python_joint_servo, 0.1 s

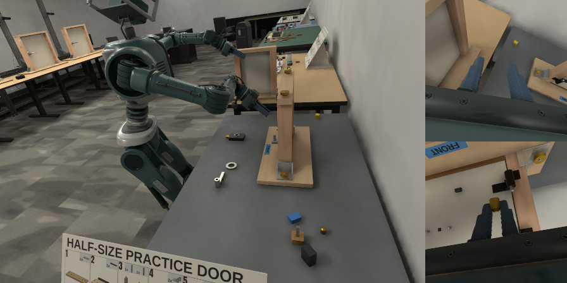R joints 68 18 -91 95 22 -93 -80, 553 -75 910, 68 -27 -68, 36 93 -1, 15. L joints 107 77 -104 125 51 -52 57, 524 305 1100, 82 -8 -57, -10 -100 1, 39. Torso joints 424. Base. Camera 310 -1136 1378, -2 88 -48, 99 -6 -14
right.servo_j([1.191, 0.318, -1.583, 1.655, 0.387, -1.620, -1.405])
right.gripper.move(0.015)
left.servo_j([1.860, 1.351, -1.816, 2.176, 0.885, -0.900, 1.001])
left.gripper.move(0.039)
torso.move(0.424)
base.move(0.000, 0.000, 0.000)

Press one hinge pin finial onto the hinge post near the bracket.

right.servo_j([1.199, 0.236, -1.582, 1.508, 0.386, -1.550, -1.447])
right.gripper.move(0.000)
